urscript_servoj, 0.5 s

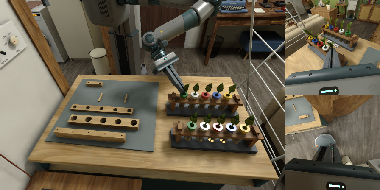R joints 127 38 -86 127 130 -93 92, 373 -141 1260, 0 0 -100, 0 -100 0, 4. L joints 101 86 -121 127 26 -94 -66, 481 666 1006, 35 75 -57, 91 -42 0, 4. Torso joints 748. Base. Camera 998 744 1485, -62 -33 -71, -43 90 -5
servoj([2.2163, 0.6633, -1.4937, 2.2224, 2.2653, -1.6291, 1.6013]) # right
rq_move(247) # right
servoj([1.7593, 1.5013, -2.1111, 2.2162, 0.4561, -1.6479, -1.1567]) # left
rq_move(247) # left
set_torso([0.748])
set_base([0.000, 0.000, 0.0000])

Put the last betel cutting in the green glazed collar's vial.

rq_move(241) # right
servoj([1.7580, 1.4988, -2.1081, 2.2420, 0.4603, -1.6730, -1.1452]) # left
rq_move(215) # left
set_base([0.000, 0.000, 0.0001])
